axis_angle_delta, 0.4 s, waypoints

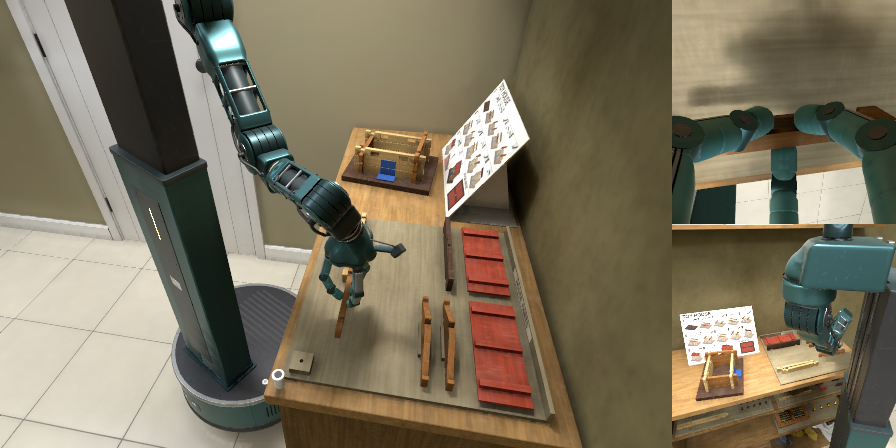R -47 -507 76, -15 -9 -98, -99 1 15, 17, tips 0 -17 151, 15 9 153, -14 8 150. Base. Camera -489 -847 704, 60 50 -62, 64 -77 0

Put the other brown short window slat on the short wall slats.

position: 13.5 3.7 4.4; rotation: -0.67 -0.05 -0.74 2.6; gripper: 0.2; thumb: 0.0 0.3 -0.1; index: -0.3 -0.2 -0.1; middle: 0.7 -0.3 -0.3
